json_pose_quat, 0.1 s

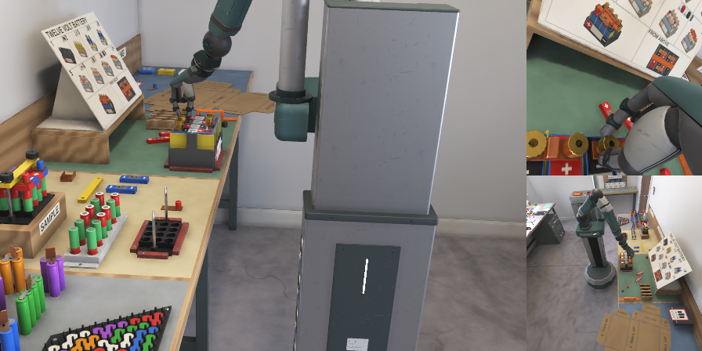R 386 461 953, 0 0 -100, 60 80 0, 3, tips 8 33 124, 22 57 125, 7 45 69. Base. Camera -1255 208 1431, 93 1 -37, 3 -100 4
{"arm": {"position": [0.386, 0.461, 0.953], "rotation": [0.000, 0.317, 0.949, 0.000], "gripper": 0.003, "thumb": [0.008, 0.033, 0.124], "index": [0.022, 0.057, 0.125], "middle": [0.007, 0.045, 0.069]}, "base": [0.000, 0.000, 0.000]}

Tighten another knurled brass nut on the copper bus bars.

{"arm": {"position": [0.389, 0.460, 0.953], "rotation": [0.000, 0.318, 0.948, 0.001], "gripper": 0.000, "thumb": [0.020, 0.049, 0.118], "index": [0.019, 0.044, 0.119], "middle": [0.007, 0.045, 0.068]}}
